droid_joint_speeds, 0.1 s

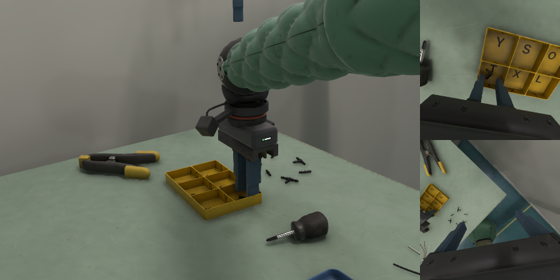R joints 126 53 -106 102 -67 98 -133, 734 -315 273, 0 0 -100, 0 -100 0, 110. L joints 113 29 -114 107 -75 72 -77, 724 29 21, 0 1 -100, 52 -86 -1, 25. Torso joints 454. Camera 737 729 382, 6 -93 -36, -100 -5 -4

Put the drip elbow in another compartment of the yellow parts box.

[0.00, 0.00, 0.00, 0.00, 0.00, 0.00, 0.00, 0.00, -0.01, 0.00, -0.01, 0.01, -0.01, -0.01, 0.01, 0.78, 0.000]
